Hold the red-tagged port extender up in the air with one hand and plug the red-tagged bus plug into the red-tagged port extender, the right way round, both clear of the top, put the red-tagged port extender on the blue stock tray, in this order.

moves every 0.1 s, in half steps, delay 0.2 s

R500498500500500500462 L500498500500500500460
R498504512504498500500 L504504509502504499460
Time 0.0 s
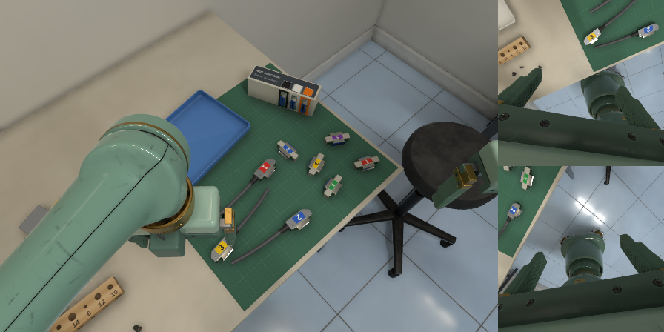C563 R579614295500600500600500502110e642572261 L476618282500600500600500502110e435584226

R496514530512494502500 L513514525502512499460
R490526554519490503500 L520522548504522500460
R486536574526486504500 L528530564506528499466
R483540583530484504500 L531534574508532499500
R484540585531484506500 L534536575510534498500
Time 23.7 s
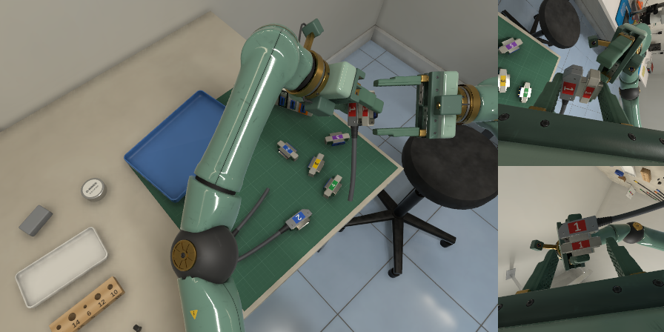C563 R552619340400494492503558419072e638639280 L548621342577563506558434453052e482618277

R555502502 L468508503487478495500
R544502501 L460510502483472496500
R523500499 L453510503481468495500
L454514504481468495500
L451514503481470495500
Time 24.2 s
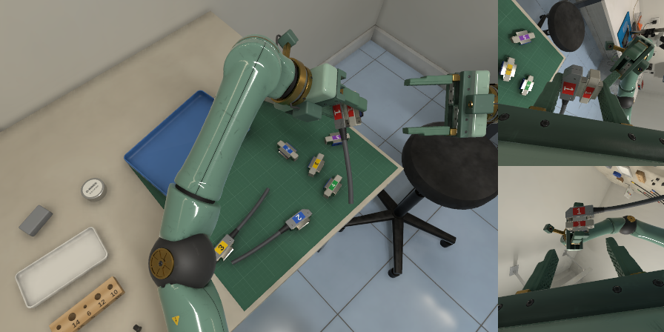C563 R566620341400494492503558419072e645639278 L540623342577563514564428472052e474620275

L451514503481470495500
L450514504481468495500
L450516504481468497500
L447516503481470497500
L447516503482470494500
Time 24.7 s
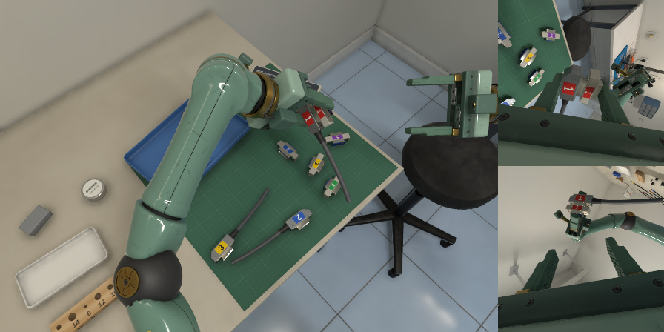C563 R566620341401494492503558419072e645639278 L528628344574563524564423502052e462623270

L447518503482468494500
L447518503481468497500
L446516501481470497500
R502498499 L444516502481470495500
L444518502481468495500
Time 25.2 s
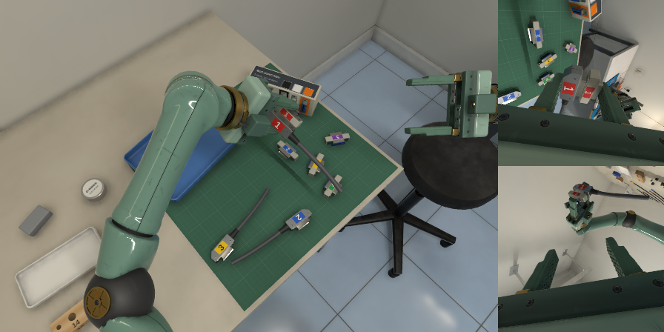C563 R566620341401494492503558419072e645639278 L513633345567565535554424537052e453625264

L445520504481468497500e476492480
L445520504481470497500
L444520502481470495500
L444518502481468495500
L446520501481468497500
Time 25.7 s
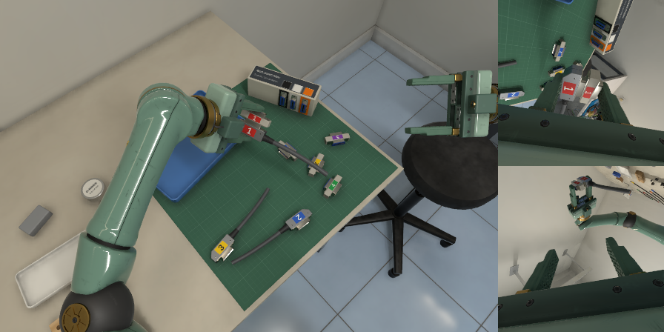C563 R566620341401494492503558419072e645639278 L498639347559569541536432564052e446624259

L446520501481468497500
L448522500481470497500
L448520500482470494500
L448520500481468495500
L450520500481468497500
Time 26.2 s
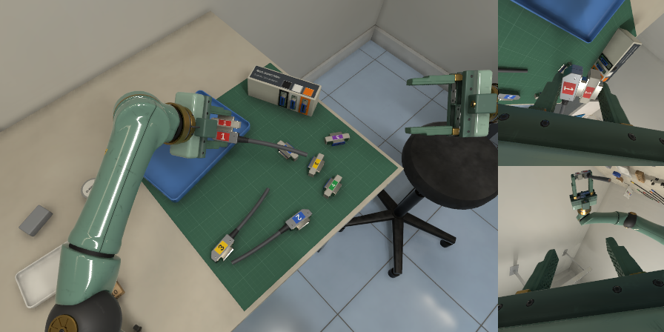C563 R566620341401494492503558419072e645639278 L483645347549575544512444582052e443624255

L452520501481468497500
L452520501481468497500
L452522501481468497500
L456522499481470495500
L458520498481470495500
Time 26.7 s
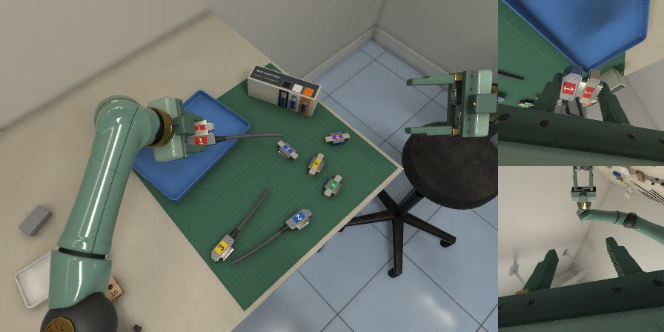C563 R566620341401494492503558419072e645639278 L469652348539581543483460590052e442623254

L460520498481468497500
L462520499483468496500
L462520499483468496500
L464520498481468497500
L468520496481468497500
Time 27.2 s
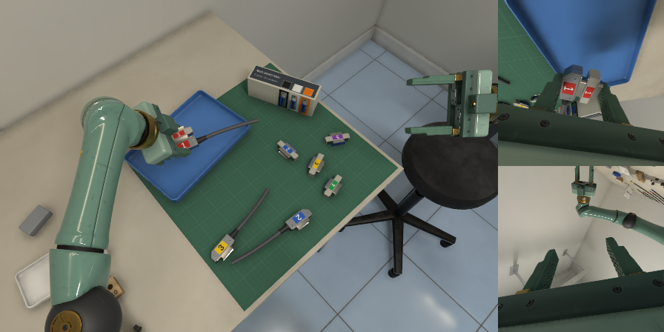C563 R566620341401494492503558419072e645639278 L458658348531587539455477587052e443623255

L471520497481470495500
L472520497481470495500
L475520498481470497500
L477522497486474497500
L477526497488480498500
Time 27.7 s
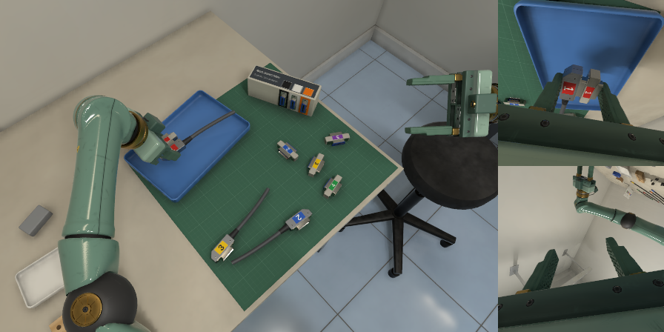C563 R566620341400494492503558419072e645639278 L450664348525592530431495572052e448623260

L482530499
L487530499
L493516499
hold
hold
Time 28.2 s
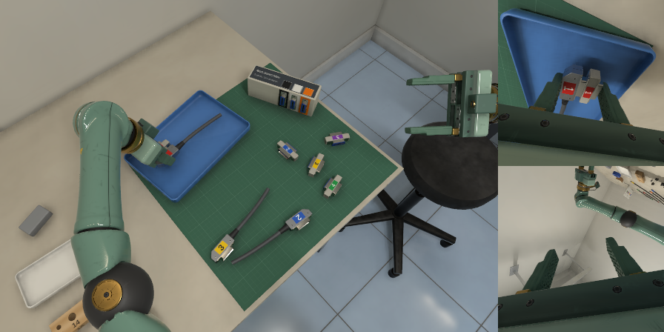C563 R566620341401494492503558419072e645639278 L445672348522594526423500564052e452625264

hold
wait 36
L499514498
L499528498
L499530498
L502522499e500504500
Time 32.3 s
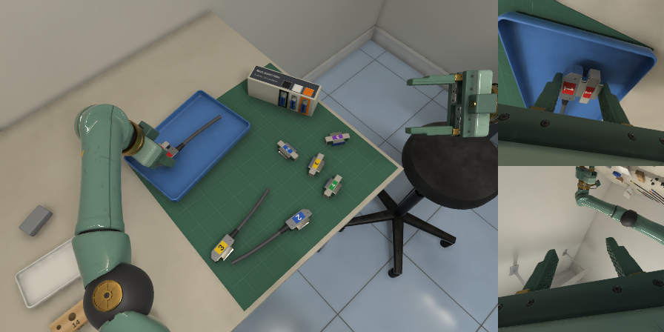C563 R566620341401494492503558419072e645639278 L445674348522594526423500564052e452626264

L502514499
L501508497
L499508498
hold
hold
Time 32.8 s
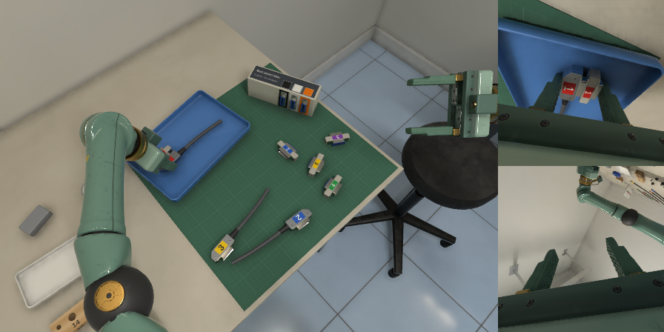C563 R566620341401494492503558419072e645639278 L445678348522594527423500564052e452628263

hold
hold
L499508498497500499513
hold
hold
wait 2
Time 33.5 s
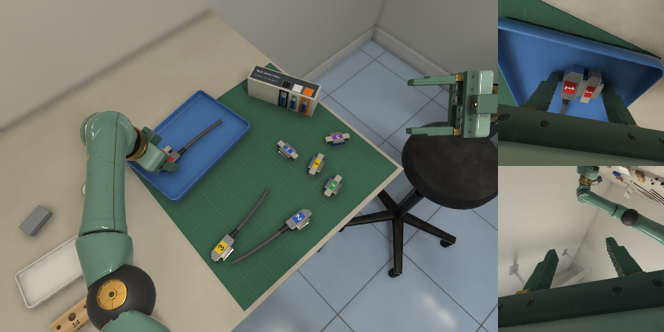C563 R566620341401494492503558419072e645639278 L445678348522594527423500564064e452628264

L499498498
L497480499
R499498498 L497452497
L497426493
L493414490
L493414490
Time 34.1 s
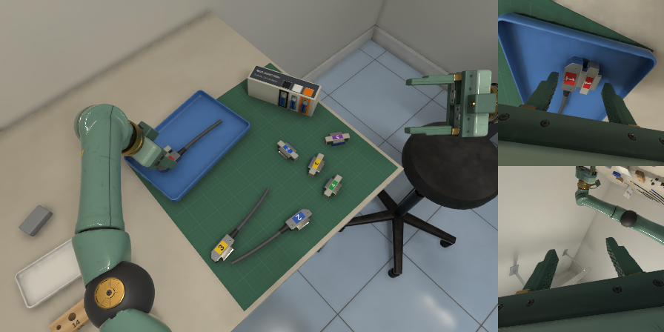C563 R566620341401494492503558419072e645639278 L444672348523594526423501564065e453626264

L493428490
L494446492
L498468494
hold
hold
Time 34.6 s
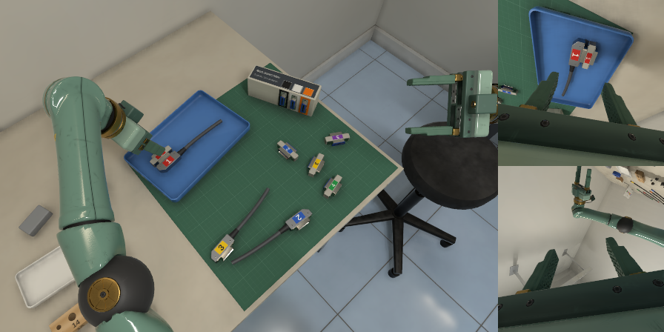C563 R566620341401494492503558419072e645639278 L443653345523594526423501564065e455617264

hold
hold
hold
hold
hold
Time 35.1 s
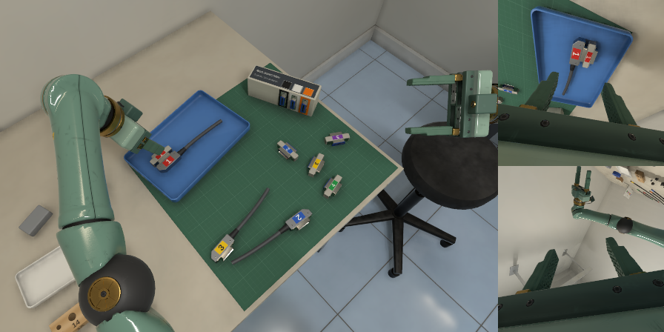C563 R566620341401494492503558419072e645639278 L442653345523594526423501564065e455616265

hold
hold
hold
hold
hold
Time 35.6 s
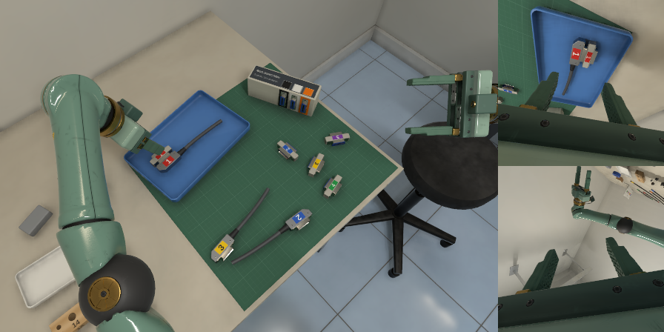C563 R566620341401494492503558419072e645639278 L443653345523594526423501564065e455616265

done
